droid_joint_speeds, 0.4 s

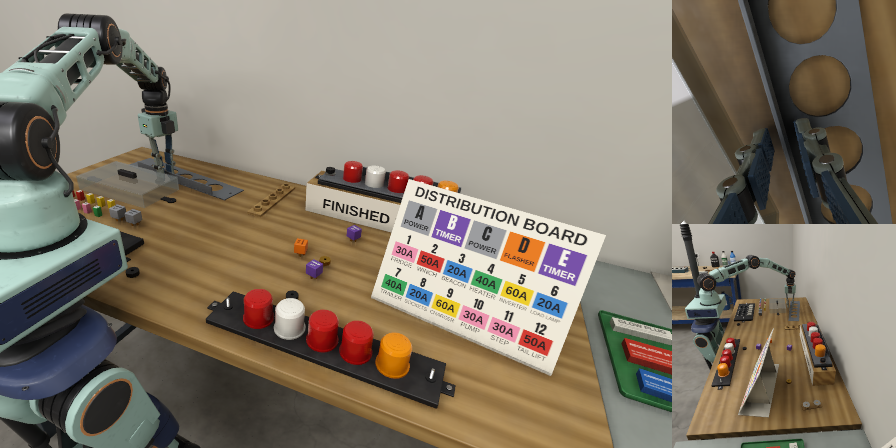R joints -28 69 -2 48 2 63 -56, 628 306 33, -1 -1 -100, 99 -13 -1, 24. Torso joints 435. Base. Camera -302 -611 558, 82 29 -49, 37 -93 8

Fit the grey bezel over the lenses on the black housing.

[0.00, 0.00, 0.00, 0.00, 0.00, 0.00, 0.00, 1.00, 0.000, 0.000, 0.000, 0.000]
